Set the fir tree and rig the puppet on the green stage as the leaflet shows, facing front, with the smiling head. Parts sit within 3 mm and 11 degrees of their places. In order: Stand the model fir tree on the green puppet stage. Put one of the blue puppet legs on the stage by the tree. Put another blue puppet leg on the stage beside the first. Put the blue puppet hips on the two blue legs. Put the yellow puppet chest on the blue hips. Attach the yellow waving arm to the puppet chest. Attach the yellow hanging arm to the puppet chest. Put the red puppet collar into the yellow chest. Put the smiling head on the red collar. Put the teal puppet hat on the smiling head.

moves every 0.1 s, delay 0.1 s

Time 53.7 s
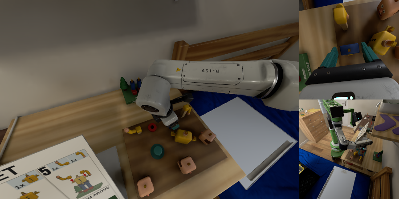C553 R525604301537591517542500409074e581530271 E520553

R501507500
hold
hold
R500499500500500500476
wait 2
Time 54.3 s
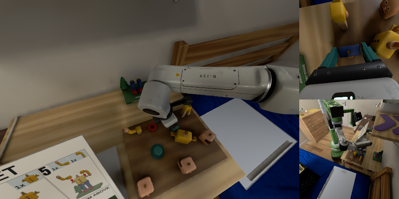C553 R526608302537591517542500409074e581532271 E520553

hold
hold
hold
hold
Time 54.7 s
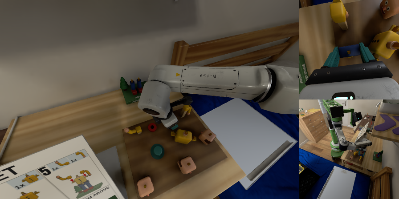C553 R526607302537591517542500409062e581532271 E520553

hold
R499489500
R498479501500498500500
R495476504500492500500
R491479508500487500500
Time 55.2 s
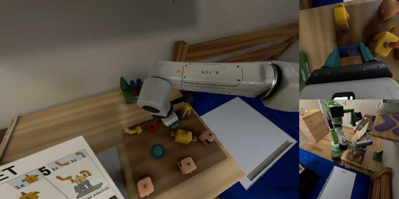C553 R525603302536592518543500410061e582529271 E520553

R487483511500483500500
R486487512500482500500
R486489512500481500500
R486489512500481500500
